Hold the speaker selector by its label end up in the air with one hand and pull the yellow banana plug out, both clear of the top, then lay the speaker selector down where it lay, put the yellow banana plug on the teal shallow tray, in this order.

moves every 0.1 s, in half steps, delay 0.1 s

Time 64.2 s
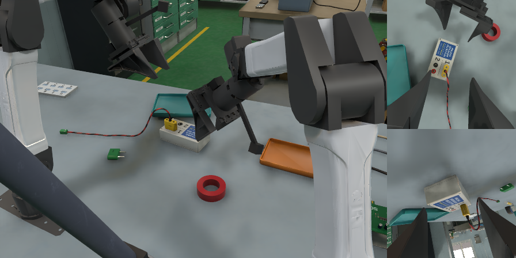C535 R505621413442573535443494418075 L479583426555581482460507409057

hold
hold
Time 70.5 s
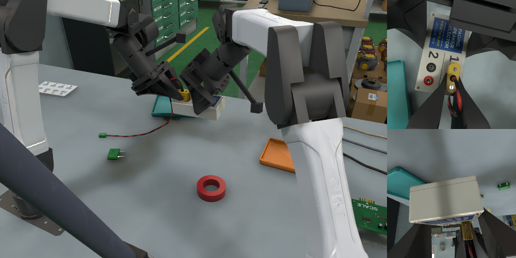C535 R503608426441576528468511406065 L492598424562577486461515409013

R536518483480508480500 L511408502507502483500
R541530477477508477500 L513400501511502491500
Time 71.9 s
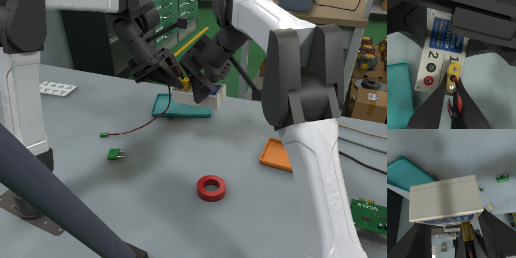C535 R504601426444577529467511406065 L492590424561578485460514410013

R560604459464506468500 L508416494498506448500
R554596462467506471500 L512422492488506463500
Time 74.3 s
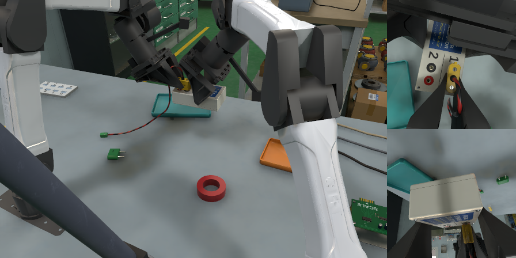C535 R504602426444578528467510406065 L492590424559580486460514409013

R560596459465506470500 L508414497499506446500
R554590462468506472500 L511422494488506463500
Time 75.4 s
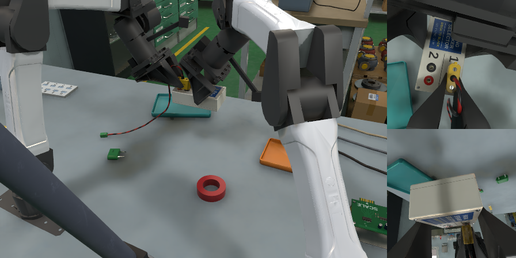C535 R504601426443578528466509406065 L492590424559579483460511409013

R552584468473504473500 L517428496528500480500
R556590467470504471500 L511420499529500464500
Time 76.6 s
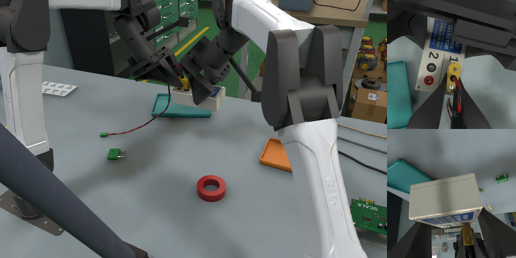C535 R504602426443577528466509406065 L491590425559579483460510409013

hold
R552580468 L517432493509500484500
R550580470474504472500 L518432495521500492500
R553582467 L518428495529500483500
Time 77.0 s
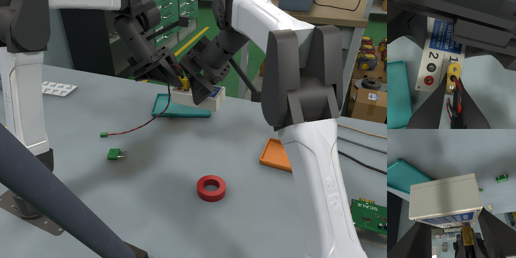C535 R504602426443577528466509406065 L492589424559579483460510409013

R557588465471506469500 L515420498532500467500
R560592465470504468500 L510412498522502453500
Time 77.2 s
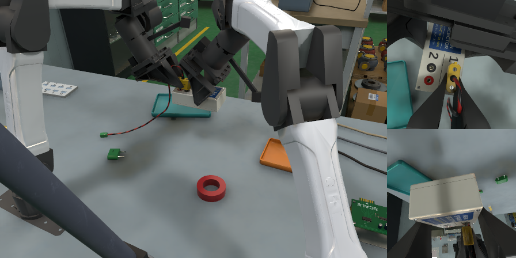C535 R504602426444578528466509406065 L492589424557580484459512409013

R563596462468506467500 L508408497505504443500
R559592464471506469500 L512416495491506455500
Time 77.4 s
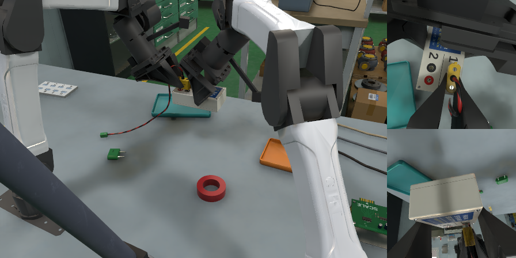C535 R504602426444578527466509406065 L492589424560579489460517410013

R550582470473506473500 L514426496486504477500
R549580471474506475500 L514430496488504487500
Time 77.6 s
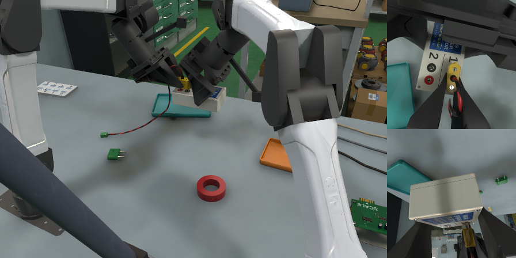C535 R504602426444578528467510406065 L491589424562577487461516409013

hold
hold
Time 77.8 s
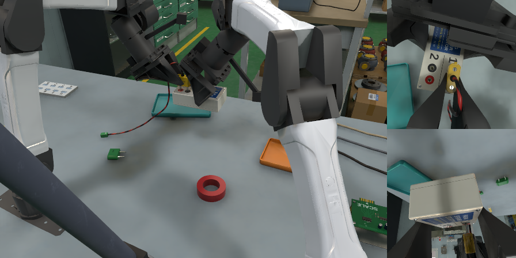C535 R505603426446580527467509406065 L492586425563576485461515409013

hold
hold
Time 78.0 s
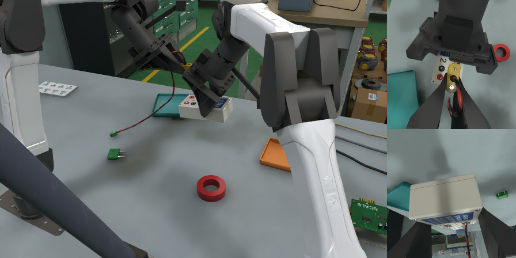C535 R508609423451584521465503406065 L493581425565574486461517409013

hold
hold
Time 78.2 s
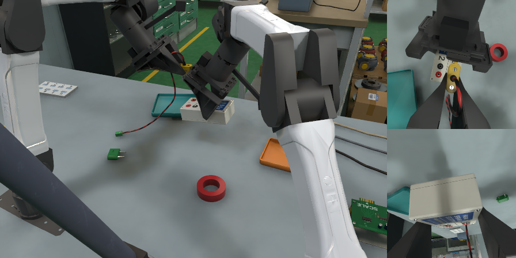C535 R509610422452585521465503406065 L493581424565574485461516409013

hold
hold
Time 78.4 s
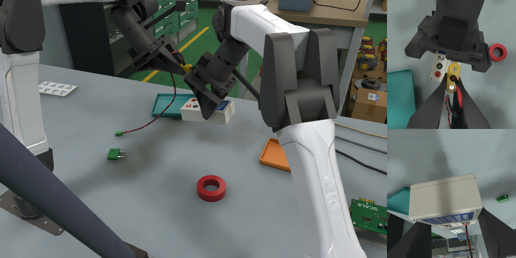C535 R509610422452585521465503406065 L493581424565574484461515409013

R480496525512506505500 L503506527501498498500
R451482547525514514500 L503522561508494499500
R416490559533520521500 L502542598510488501500
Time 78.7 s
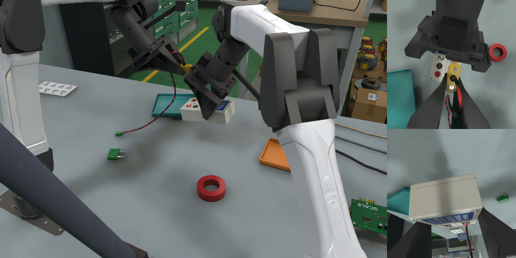C535 R509610422452585521465503406065 L493581424565574484461515409013

R392504562536522526500 L501562629510484504500
R384532547533516523500 L502578646509480502500
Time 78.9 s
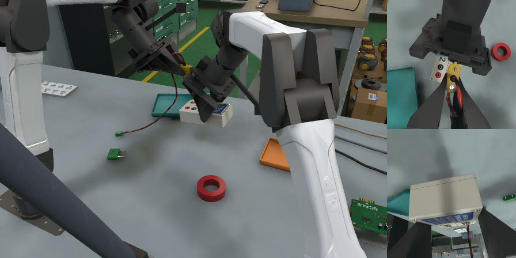C535 R506614425451584525460504408065 L493584429564575486463514408013

R394554532525510520500 L503588651507478504500
R431558524521506516500 L501600647505478504500
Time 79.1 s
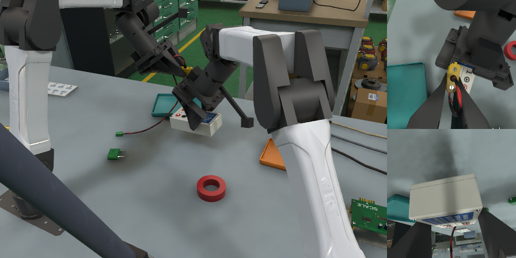C535 R500622426451582529456505411065 L492590436564576486466512407013

R444552504514496512500 L502604667511476502500
R445538487506488511500 L496610683517472502500
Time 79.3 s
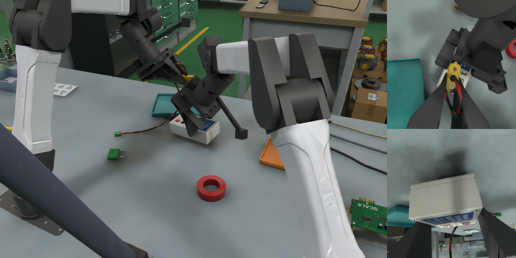C535 R499628429452581535450508414065 L493597439562576481466504406013

R446528474501482508500 L490618696524468503500
R443526458 L487618691527466505500
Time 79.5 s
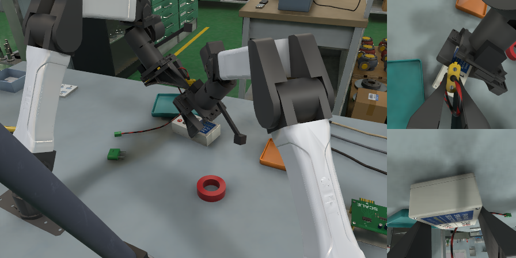C535 R500630432452578540445509417065 L494602443562575477466499406013

L486606671529468507500
L488566601
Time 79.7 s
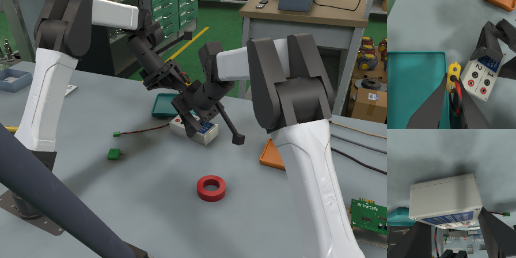C535 R497630431450577539449510415065 L493612457563576487474505404013

L501526551
hold
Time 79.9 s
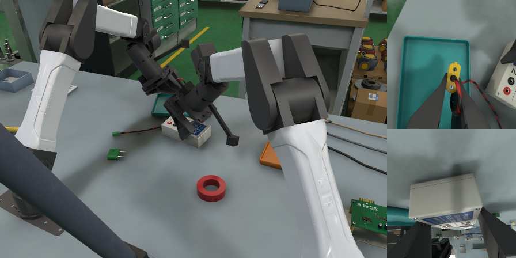C535 R493630429448577537452509413065 L491617462562578491478507403013

hold
hold
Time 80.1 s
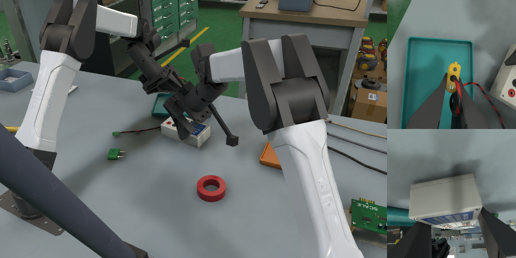C535 R493630429448577537453509412065 L492616464563578493479509403013

hold
hold
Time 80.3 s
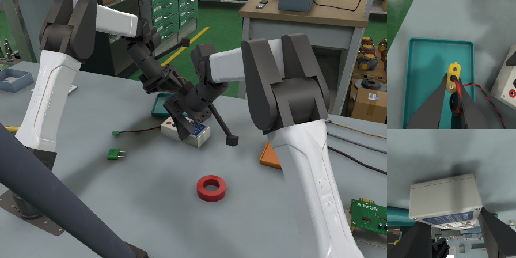C535 R493630429448577537453509412065 L492616464563578493479509403013

hold
hold
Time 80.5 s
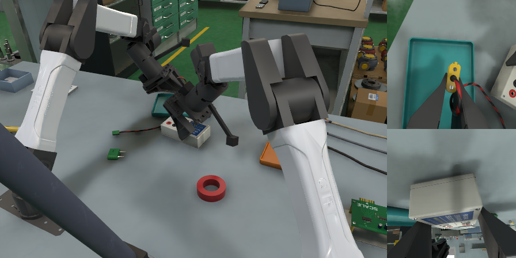C535 R493630429448577537453509412065 L492616464563578493479509403013

hold
hold
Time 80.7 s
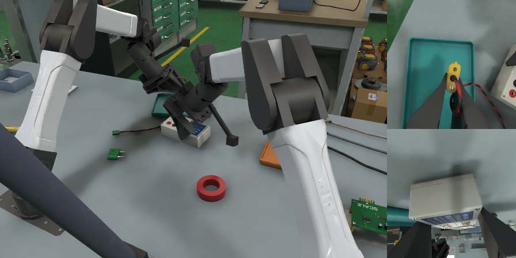C535 R493630429448577537453509412065 L492616464563578493479509403013

hold
hold
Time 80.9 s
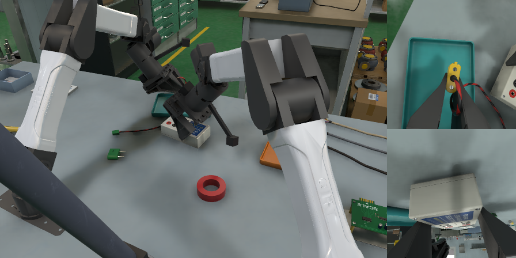C535 R493630429447577537453509412065 L492616464563578493479509403013

hold
hold
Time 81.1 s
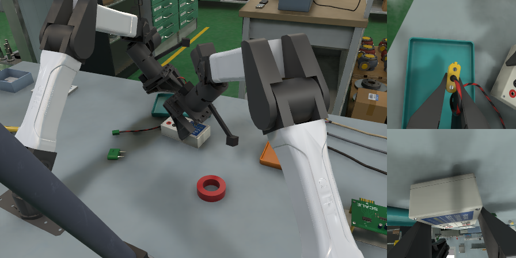C535 R493630429447577537453509412065 L492616464563578493479509403013

hold
hold
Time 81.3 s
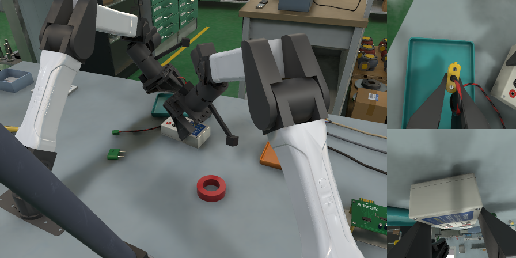C535 R493630429447577537453509412065 L492616464563578493479509403013

hold
hold
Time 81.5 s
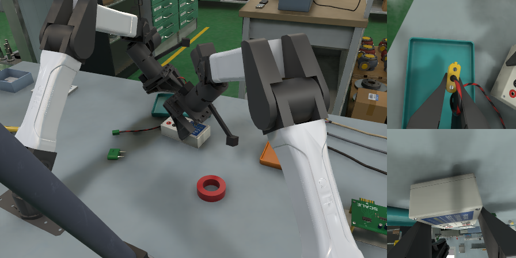C535 R493630429447577537453509412065 L492616464563578493479509403013

hold
hold
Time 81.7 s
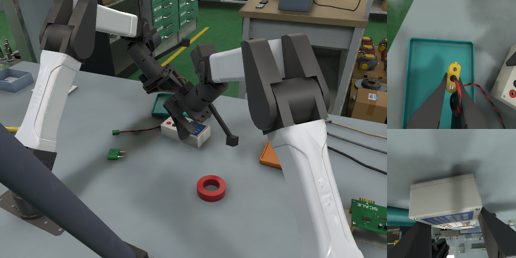C535 R493630429447577537453509412065 L492616464563578493479509403013

hold
hold
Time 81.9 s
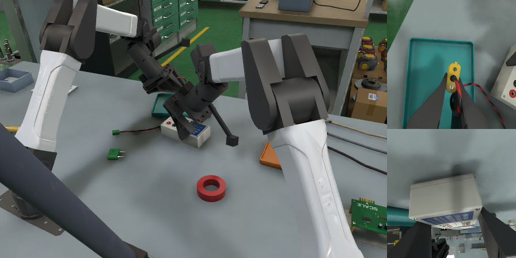C535 R493630429447577537453509412065 L492616464563578493479509403013

hold
hold
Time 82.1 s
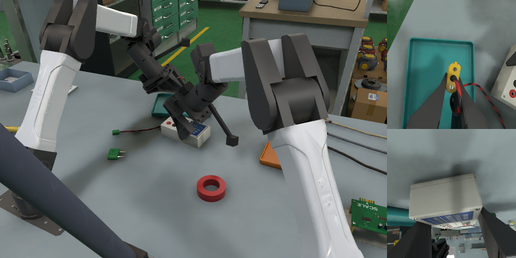C535 R493630429447577537453509412065 L492616464563578493479509403013

hold
hold
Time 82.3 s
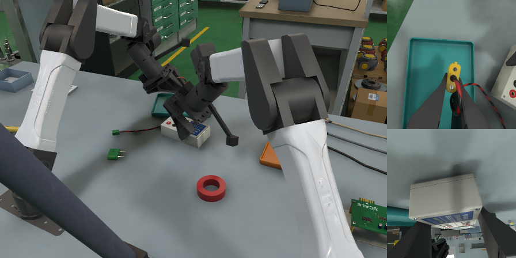C535 R493630429447577537453509412065 L492616464563578493479509403013

R498514487496498499510 L496528510503500503500
R500502497500500500500 L492548503
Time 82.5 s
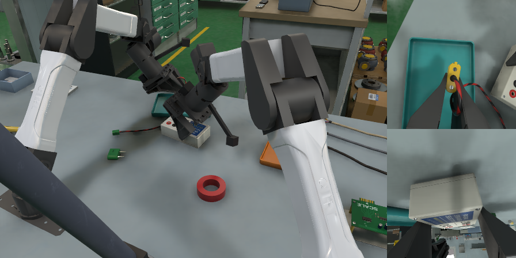C535 R493630429447577537453509412066 L492616464563578493479509403013

R499496502 L490562502503502503500
R500488503 L488574495
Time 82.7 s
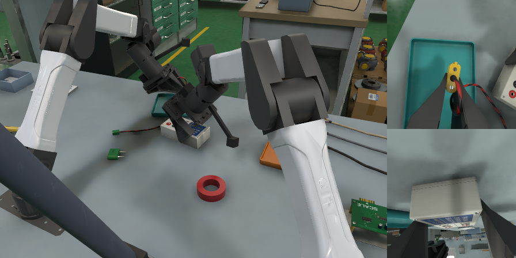C535 R493631429448577536453509412075 L492617465563577494479510403013

R507474498 L490570494499502504500
R518454489 L491560498499502504500
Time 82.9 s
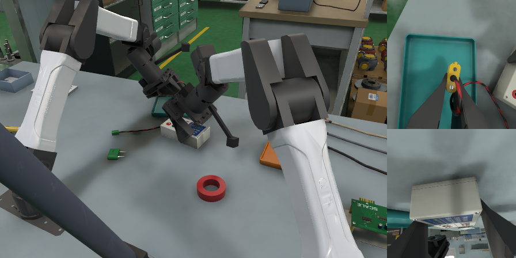C535 R493631429448577536453509412075 L491621463563578493479509403013

R537424474 L492550501
R554392454
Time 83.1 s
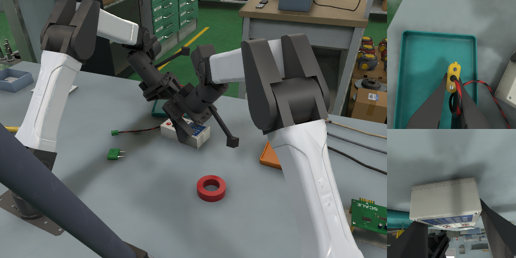C535 R494631429448577536452509413075 L491623463563578493479509403013

R572368436
R583364424
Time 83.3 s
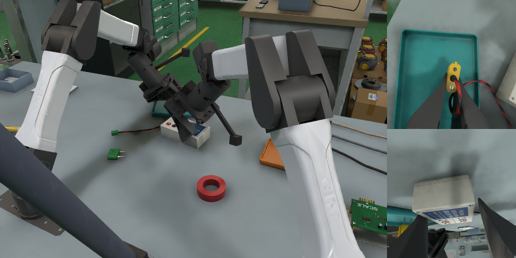C535 R497626426449578536452508413075 L491624463563578493478509403013

R573386426
R556422430
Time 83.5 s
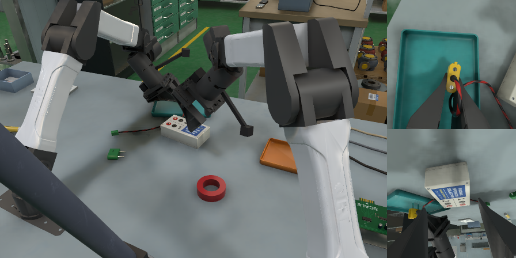C535 R503615422449576539451511414075 L491624463563578493478509403013

R533462444
hold
